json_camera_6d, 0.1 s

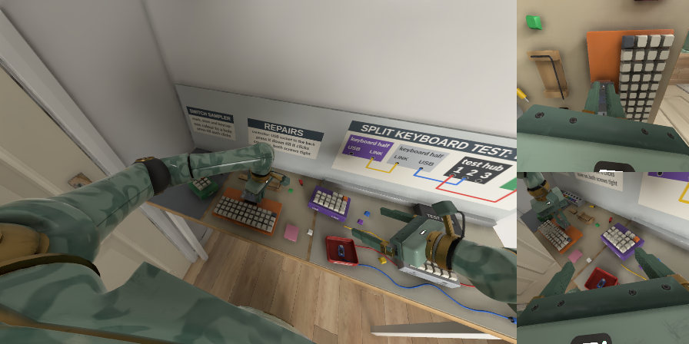R 301 134 456, -42 -12 90, 86 -37 35, 110. L 6 95 660, -1 68 73, -57 60 -56, 13. Base. Head 21 47. Camera 599, 0 -68 -73
{"right": {"position": [0.301, 0.134, 0.456], "rotation": [-0.294, -0.920, -0.260, 0.860, -0.374, 0.348], "gripper": 0.110}, "left": {"position": [0.006, 0.095, 0.660], "rotation": [0.821, 0.422, -0.386, -0.571, 0.599, -0.561], "gripper": 0.013}, "base": [0.000, 0.000, 0.000], "head": [0.363, 0.821]}

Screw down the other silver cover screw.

{"right": {"position": [0.301, 0.134, 0.456], "rotation": [-0.294, -0.919, -0.261, 0.860, -0.374, 0.348], "gripper": 0.110}, "left": {"position": [0.006, 0.095, 0.660], "rotation": [0.532, 0.619, -0.578, -0.847, 0.383, -0.369], "gripper": 0.000}, "base": [0.000, 0.000, 0.000], "head": [0.362, 0.821]}
